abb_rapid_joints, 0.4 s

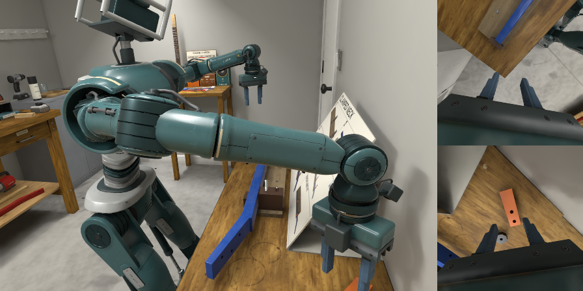R joints 105 48 -122 62 -71 77 142, 558 -420 948, -1 -1 -100, 74 -67 0, 53. L joints 80 90 -64 109 -85 104 133, 352 458 1048, 1 -1 -100, -92 -39 0, 46. Torso joints 400. Base. Camera 445 -836 1338, -19 92 -35, 98 17 -7
T_ROB_R: MoveAbsJ [104.5,47.7,-122.0,61.9,-71.4,76.9,141.5], vmax, fine, tool0;
T_ROB_R: g_MoveTo 52.8;
T_ROB_L: MoveAbsJ [79.5,89.7,-64.5,108.8,-84.7,103.7,132.9], vmax, fine, tool0;
T_ROB_L: g_MoveTo 45.6;
Set_torso [400.4];
Set_base [0.0,0.0,0.0];

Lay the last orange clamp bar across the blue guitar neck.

T_ROB_R: MoveAbsJ [99.1,44.4,-121.1,56.6,-70.7,73.9,137.6], vmax, fine, tool0;
T_ROB_L: MoveAbsJ [79.5,89.7,-64.5,108.9,-84.7,103.7,133.0], vmax, fine, tool0;
Set_base [-0.2,-0.2,0.0];
